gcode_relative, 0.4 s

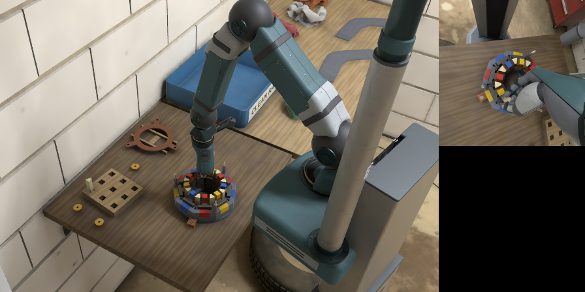R 455 18 101, 46 -40 -79, -59 53 -61, 9, tips 16 32 125, 24 57 126, 6 55 126. Base. Camera -300 812 1214, 48 -55 -68, -72 -70 5

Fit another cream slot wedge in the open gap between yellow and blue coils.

G91 G1 X0.0 Y0.0 Z0.0 A0.0 B0.0 C0.0 S27.2
M100 (thumb) 0.0 -2.9 0.0
M100 (index) -1.0 8.8 -0.4
M100 (middle) 0.0 7.5 -0.3
